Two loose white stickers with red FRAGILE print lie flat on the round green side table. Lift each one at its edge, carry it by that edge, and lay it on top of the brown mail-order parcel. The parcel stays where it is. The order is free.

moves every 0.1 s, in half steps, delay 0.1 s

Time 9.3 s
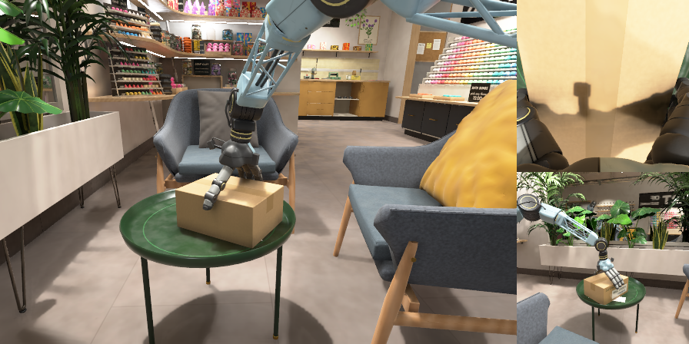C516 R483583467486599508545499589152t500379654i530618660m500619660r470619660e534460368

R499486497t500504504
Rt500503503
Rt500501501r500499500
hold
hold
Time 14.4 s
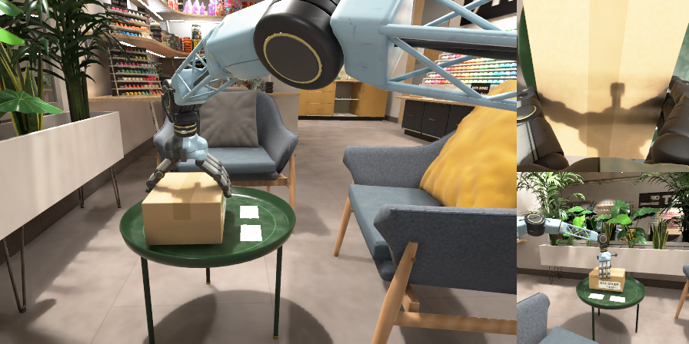C516 R453579461499598517600499509152t500387662i530608666m500608666r470610665e519483357

R501508498
R500502500
Rt500524513i500486507m500481509
hold
hold
R500504500t500512507i500493503m500491505r500494503
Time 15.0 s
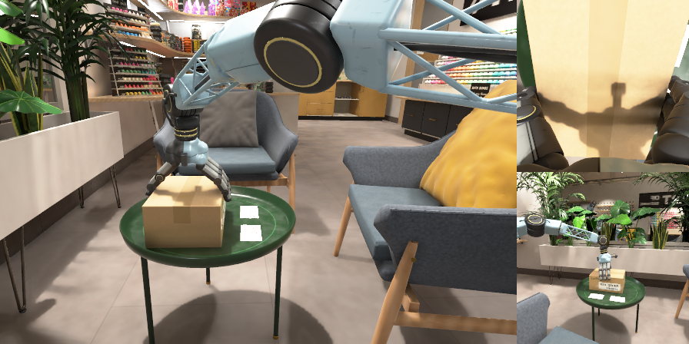C516 R453581461498599517600500509152t500387661i530608666m500608666r470609665e519484357

R500502500t500501500i500501500m500501500r500501500
R500500500t500501500i500501499m500501499r500501499
R501496498t500501500i500501499m500501499r500501499
R501482498t500501500i500501499m500500499r500500499
R500466500t500501500i500501499m500501500r500501500
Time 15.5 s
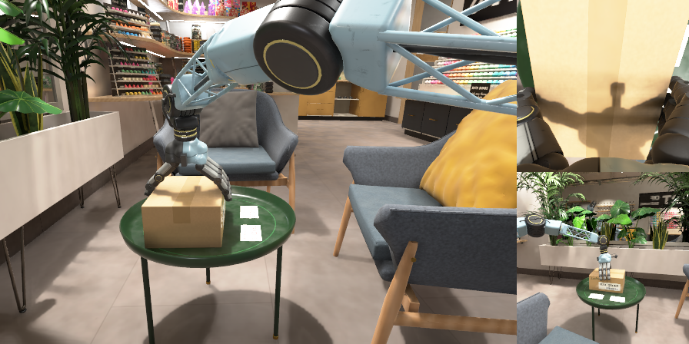C516 R453580461499599517600500509152t500385659i530610665m500610664r470611664e518484357

R506452501t500498498i500505498m500505498r500506497
R515446502t500496497i500507496m500507497r500508496
R531440502i500507496m500506497e509438489
R546442504t500497498e511430485
R553450505m500502499
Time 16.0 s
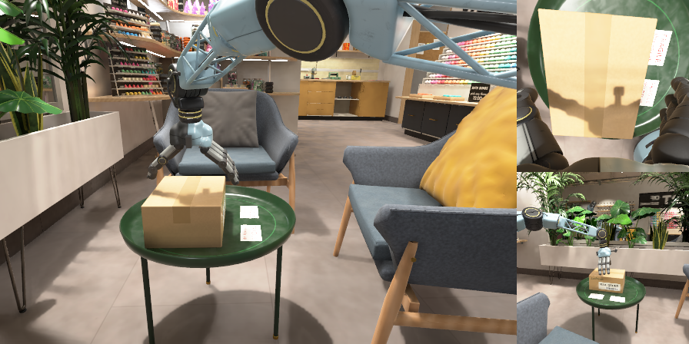C516 R459566462498598517600501509152t500382657i530616661m500617661r470618660e520470354

R546464504i500503499m500501499
R528482503
hold
R500500500
hold
